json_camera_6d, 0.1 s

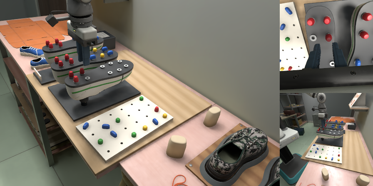R -191 -113 730, -9 80 59, -64 -50 59, 24. Camera 558, 9 -80 -59
{"arm": {"position": [-0.191, -0.113, 0.730], "rotation": [-0.767, 0.319, -0.557, -0.636, -0.501, 0.587], "gripper": 0.024}}

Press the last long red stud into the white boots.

{"arm": {"position": [-0.150, -0.128, 0.712], "rotation": [-0.766, 0.316, -0.560, -0.636, -0.500, 0.588], "gripper": 0.024}}
